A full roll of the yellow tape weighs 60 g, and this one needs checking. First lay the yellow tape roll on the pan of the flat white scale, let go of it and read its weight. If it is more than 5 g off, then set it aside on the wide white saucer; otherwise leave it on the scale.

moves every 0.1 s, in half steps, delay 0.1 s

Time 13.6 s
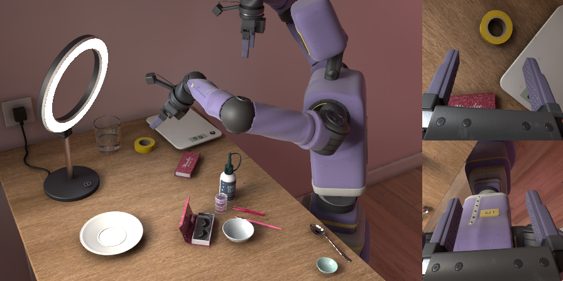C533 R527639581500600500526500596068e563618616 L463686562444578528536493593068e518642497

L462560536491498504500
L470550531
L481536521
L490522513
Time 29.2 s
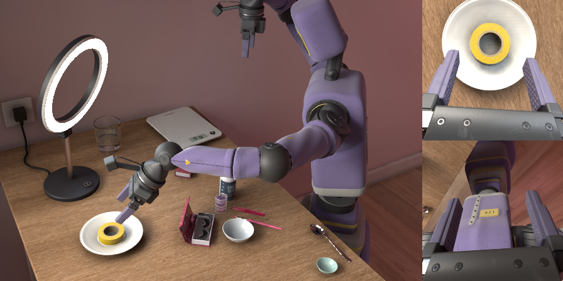C533 R527639581500600500526500596068e563618616 L450691471438578493489500599068e536652464

L514474504
L508488502
hold
hold
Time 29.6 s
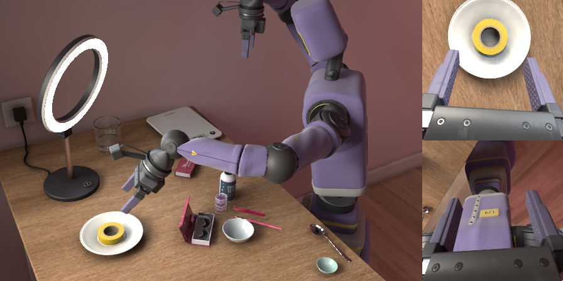C533 R527639581500600500526500596068e563618616 L452687472438579493489500599068e537652463

hold
hold
L506496506
hold
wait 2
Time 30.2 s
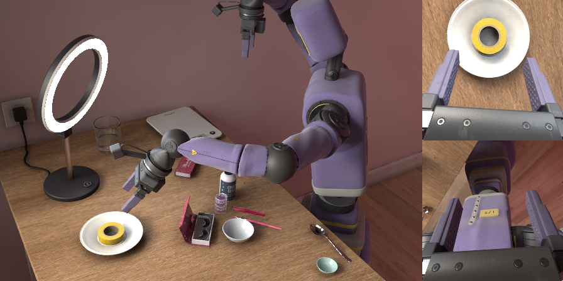C533 R527639581500600500526500596068e563618616 L453687472439579493489500599068e537651463

hold
hold
L503498502
hold
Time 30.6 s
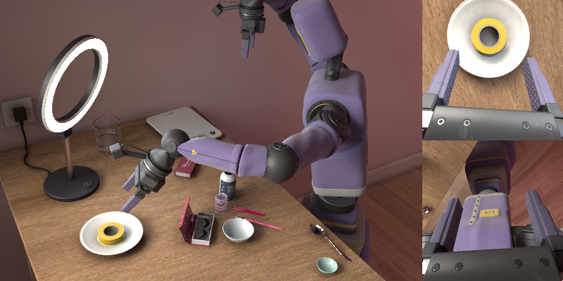C533 R527639581500600500526500596068e563618616 L453687472439579493489500599068e537651463

hold
hold
hold
hold
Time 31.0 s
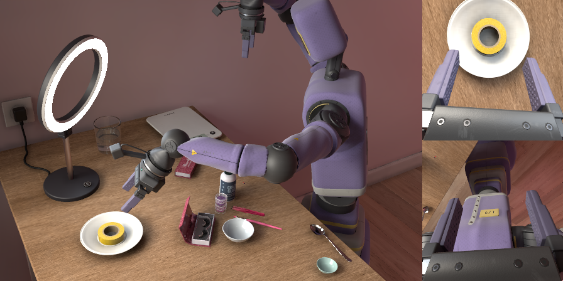C533 R527639581500600500526500596068e563618616 L453687472439579493489500599068e537651463

done
